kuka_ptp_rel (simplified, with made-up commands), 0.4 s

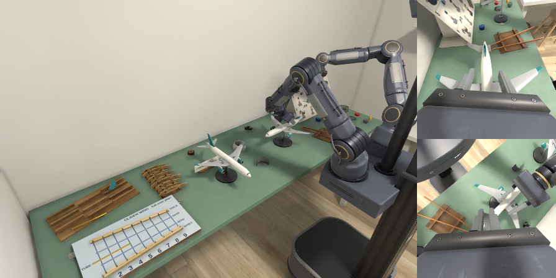R joints 15 37 48 89 -17 73 -109, 436 -38 248, -20 42 -89, 58 78 24, 12. L joints -1 37 -4 102 47 48 46, 484 54 143, 6 -77 -64, -99 4 -15, 55. Torso joints 511. Base. Camera -358 1160 848, 71 -47 -53, -56 -83 -1

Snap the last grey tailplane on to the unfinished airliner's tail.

R: PTP_REL {A1 -0.73, A2 2.09, A3 0.55, A4 8.57, A5 -16.06, A6 -1.83, A7 -21.36}
R: GRIP(8.9)
L: PTP_REL {A1 -5.89, A2 0.50, A3 -4.99, A4 -1.30, A5 -4.32, A6 -0.57, A7 14.50}
